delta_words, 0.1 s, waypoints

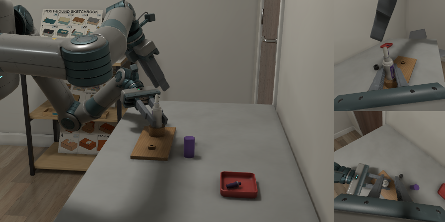R -18 349 1364, 44 86 27, 53 -1 -85, 38. L -25 469 1358, 46 34 -82, -87 0 -49, 30. Base. Camera 1312, 0 31 95, 100 0 0

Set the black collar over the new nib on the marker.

R right 22 down 13 near 7 tipnear 5 ccw 5 tipleft 7 open 3 L down 2 tipaway 0 close 30 B500500500
